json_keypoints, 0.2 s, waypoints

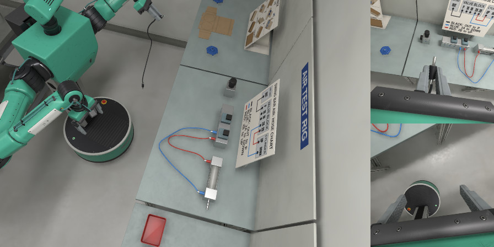R 462 -277 1205, 14 1 -99, 1 -100 -1, 110. L 481 283 1384, 70 19 -69, 25 -97 -1, 14. Base. Camera 1002 -561 2177, -16 44 -89, 88 46 7
{"right": {"points": [445.3, -278.2, 1324.3, 461.0, -212.2, 1205.9, 462.1, -342.2, 1204.9]}, "left": {"points": [397.2, 260.7, 1467.5, 484.9, 266.6, 1384.2, 476.6, 299.2, 1384.5]}, "base": [0.0, 0.0, 0.000]}

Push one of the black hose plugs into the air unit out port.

{"right": {"points": [442.7, -278.2, 1325.5, 458.4, -212.2, 1207.1, 459.5, -342.2, 1206.1]}, "left": {"points": [394.3, 260.6, 1469.0, 480.2, 273.1, 1385.6, 475.2, 292.5, 1385.8]}, "base": [14.8, 0.0, 0.000]}
